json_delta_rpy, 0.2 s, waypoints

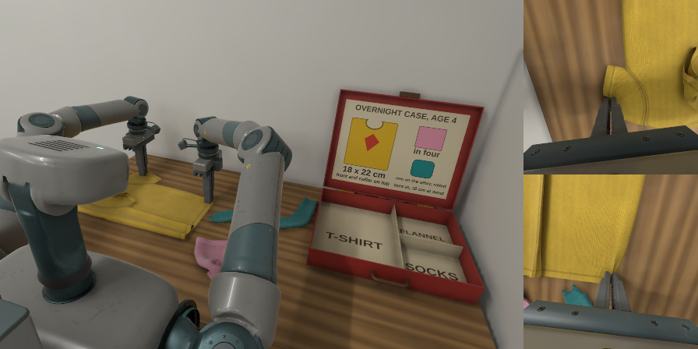R 689 80 14, 0 0 -100, 100 1 0, 5. L 767 393 15, 0 0 -100, -100 -1 0, 4. Base. Camera -202 -340 651, 85 22 -48, 29 -96 6

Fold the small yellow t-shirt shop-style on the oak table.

{"right": {"position": {"x": -0.8, "y": -0.1, "z": -3.1}, "rotation": {"roll": -0.1, "pitch": 0.1, "yaw": 0.0}, "grip": 0.00}, "left": {"position": {"x": -1.9, "y": -0.4, "z": -2.5}, "rotation": {"roll": 0.0, "pitch": 0.3, "yaw": 0.0}, "grip": 0.04}, "base": {"forward": -0.1, "left": 0.0, "turn_left": 0.0}}
